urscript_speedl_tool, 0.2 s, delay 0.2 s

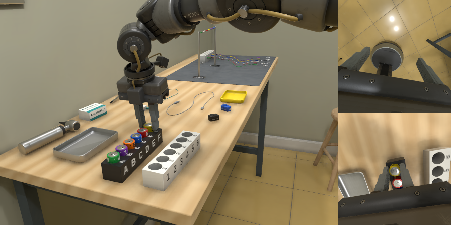R -63 286 690, 7 98 16, 92 0 -39, 25. L 106 124 -126, 0 100 0, -36 0 93, 110. Camera 342, -2 35 94, 100 4 0

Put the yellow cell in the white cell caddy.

speedl(in_tool([0.002, 0.026, -0.150, -0.01, 0.00, 0.03]), a=5) # right
rq_move(255) # right
speedl(in_tool([0.000, 0.000, 0.000, 0.00, 0.00, 0.00]), a=5) # left
rq_move(0) # left
